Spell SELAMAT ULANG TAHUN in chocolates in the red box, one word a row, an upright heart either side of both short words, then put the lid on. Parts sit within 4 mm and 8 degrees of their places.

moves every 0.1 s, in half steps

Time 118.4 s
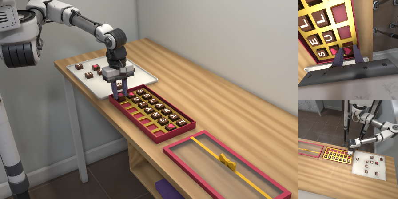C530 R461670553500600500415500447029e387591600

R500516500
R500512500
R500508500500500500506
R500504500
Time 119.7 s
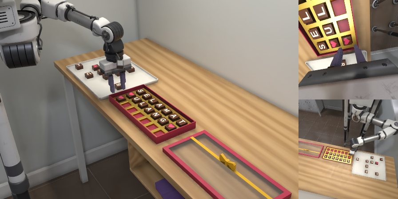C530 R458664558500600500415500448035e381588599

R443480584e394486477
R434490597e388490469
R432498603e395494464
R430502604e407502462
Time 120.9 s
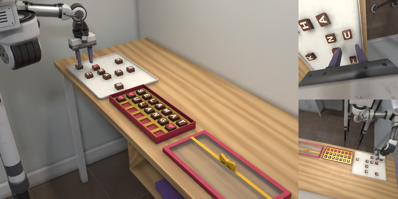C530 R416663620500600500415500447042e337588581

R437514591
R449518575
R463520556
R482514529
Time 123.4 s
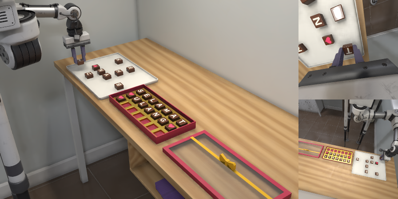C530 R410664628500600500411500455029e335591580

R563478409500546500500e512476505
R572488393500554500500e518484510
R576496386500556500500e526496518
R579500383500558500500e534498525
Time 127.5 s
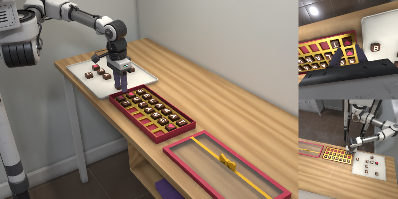C530 R461662558500600500445500584042e382589599

R450496627501494501500e394496480
R449502629501496501500e408498476
R449506629500496500500e422504476
R450512624500494500500e437508478
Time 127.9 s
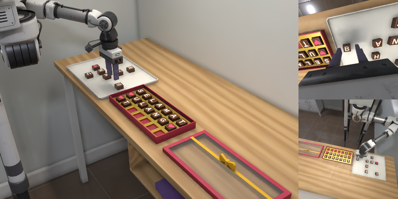C530 R451662584500600499443500582042e362589595

R453516614501494501500e451512483
R464522591501496501500e470512489
R474522568e484510494
R486514536503498500500
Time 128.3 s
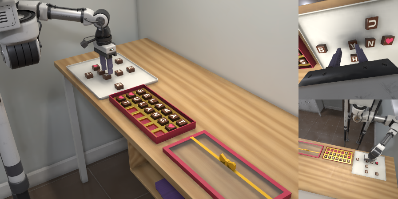C530 R443666603500600499440500580042e355592592

R495504514
hold
R500500500500500500500
hold
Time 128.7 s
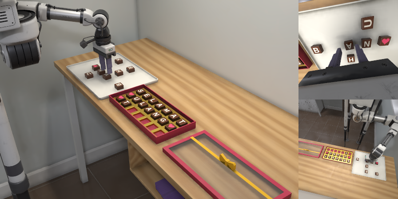C530 R442667605500600500440500580042e355592592

R500508500
R497518503500502500500
R494526503
R496528502
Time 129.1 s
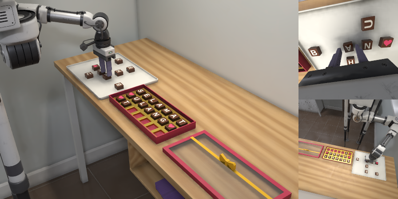C530 R442670605500600500440500580042e354594592

R499522499500500500485
R501514499
hold
hold
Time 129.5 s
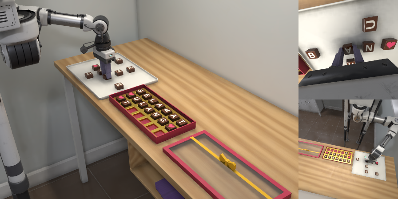C530 R442673605500600500440500580029e355596592

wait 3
R500480500
R501460499
R509452478e501472499
R519460455e511470502
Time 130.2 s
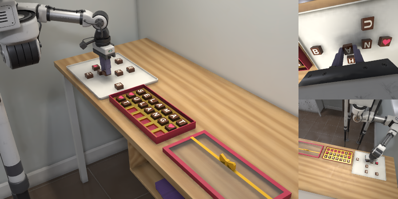C530 R442667604500600500440500580029e354592592

R534468423500504500500e525476509
R544478400e538486515
R551488384500504500500e556492521
R553496378499504501500e572494525
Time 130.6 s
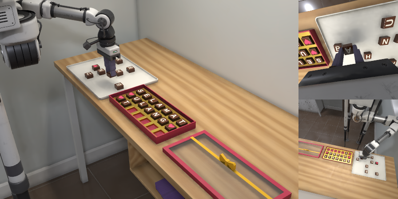C530 R450662585500600501442499581029e362589594

R555500377497504500500e582498526
R555502377497504500500e597504523
R555502377499504499500e610502518
R555504377500504500500e622504514
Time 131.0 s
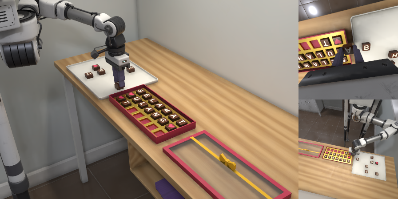C530 R461662560500600500444500583029e382588599

R551506381500504500500e624506506
R547508389499504499500e622512497
R538512410499504499500e603512490
R529514435e576510490
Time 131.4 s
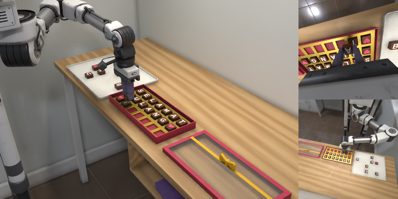C530 R471663538500600500447500585029e406590599

R515510465
hold
hold
hold
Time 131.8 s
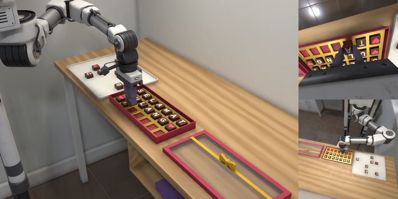C530 R473665534500600500447500585029e411591598

hold
R501512501
R500522500
R500528500
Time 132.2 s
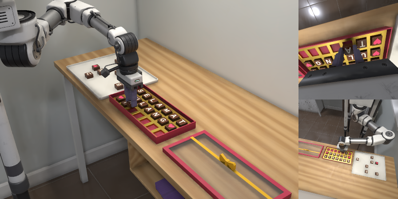C530 R473668534500600500447500585029e411592598

R500524500
R500520500
R500516500
R500512500
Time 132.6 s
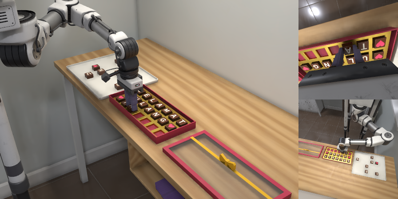C530 R473672534500600500447500585029e412595598

R500508500500500500506
R499506501
hold
hold
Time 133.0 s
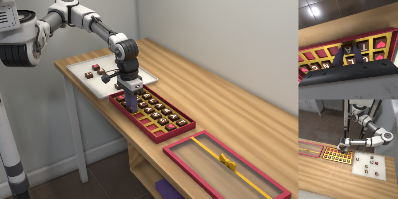C530 R473673534500600500447500585035e412596598

hold
hold
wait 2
R500480500
R500460503500498500500
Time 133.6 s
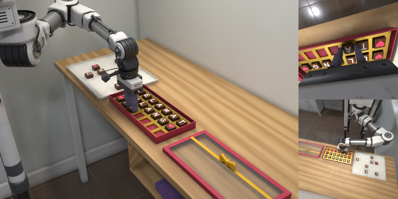C530 R473670534500600500447500585035e412595598

R494452524500486500500
R490458550500470500507e445472507
R480470585499452501500e418476507
R476480610499438501500e397482507
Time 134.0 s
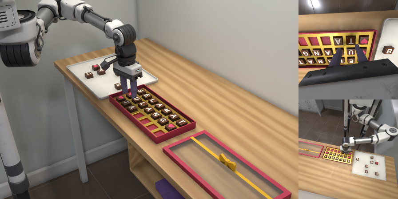C530 R470662546500600500428500569042e402590599

R470492629500428500500e392490500
R469496636500424500500e394494496
R467500638500424500500e409498491
R469500636501424501500e423500490
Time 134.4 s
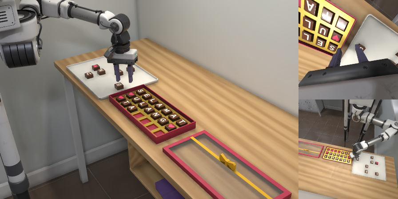C530 R464662574500600499403500523042e380588599

R469504636501422501500e440502489
R469506636501422501500e450502490
R469510633500426500500e460504491
R471514622500432500500e476506494
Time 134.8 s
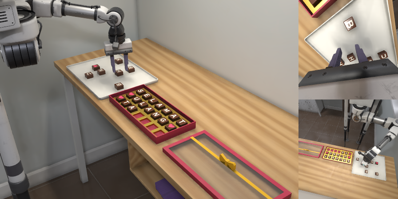C530 R457663601500600499405500470042e369589597

R477518600501444501500
R484520572503460500500
R492514539501478499500
hold
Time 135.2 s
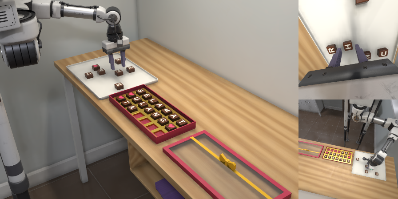C530 R454666613500600499415500447042e367592597

hold
hold
R500500500
R500504500
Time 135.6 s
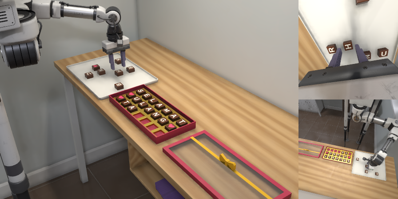C530 R454666613500600500415500448042e367592597

R500514500
R501526499
R501530499
R500528500500500500485
